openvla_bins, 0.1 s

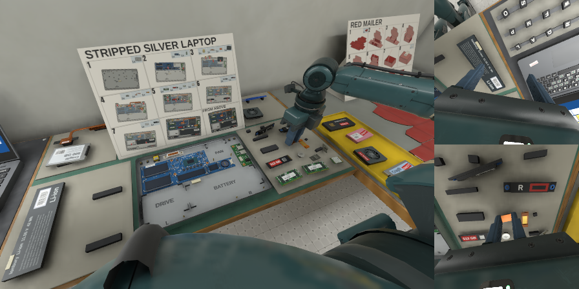R 238 -15 541, 0 70 72, 86 -36 35, 21. L -462 123 290, 0 70 71, -95 -21 21, 92. Base. Head -20 46. Camera 404, 0 -70 -72

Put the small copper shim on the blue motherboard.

120 124 122 128 129 129 23 128 128 128 128 128 128 214 128 128 128 128 128
